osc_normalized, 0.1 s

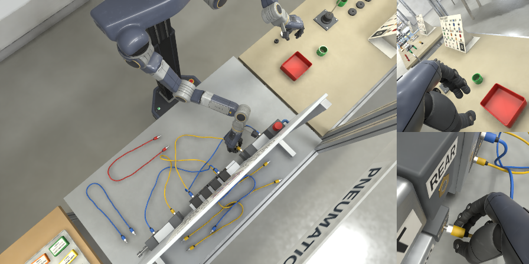R 618 -89 906, 40 16 -90, -1 -98 -18, 14, tips 12 33 124, 24 62 126, 7 62 125, -10 41 63, -21 39 57. L 408 458 1112, 17 14 -98, -44 -87 -20, 27, tips 15 -26 125, 23 -68 126, 6 -68 125, -10 -40 66, -21 -39 59. Base. Camera 640 -397 2173, -17 16 -97, 68 74 0

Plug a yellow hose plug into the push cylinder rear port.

[-0.004, -0.003, -0.005, 0.000, 0.000, 0.000, 0.39, 0.000, 0.019, 0.000, -0.003, -0.015, 0.004, 0.000, 0.000, 0.000, 0.000, -0.006, 0.002, 0.000, 0.000, 0.000, 0.000, 0.000, 0.000, 0.000, 0.000, 0.000, 0.43, 0.000, 0.000, 0.000, 0.000, 0.000, 0.000, 0.000, 0.000, 0.000, 0.000, 0.000, 0.000, 0.000, 0.000, 0.000, 0.000, 0.000, 0.000]
